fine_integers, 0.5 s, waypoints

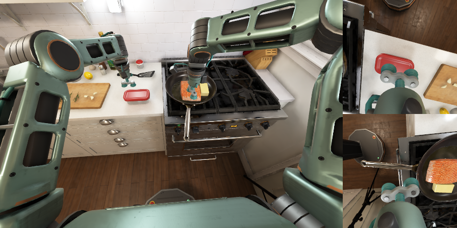R 539 -130 1159, -1 0 -100, 99 17 -1, 40. L 691 190 1101, -1 0 -100, 0 100 0, 40. Camera 125 -6 1554, 61 -5 -79, -7 -100 0
53924,-12976,115879,-20219,-23962,24,4000,69075,18962,110100,-59,-31287,34,4000

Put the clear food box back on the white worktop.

done
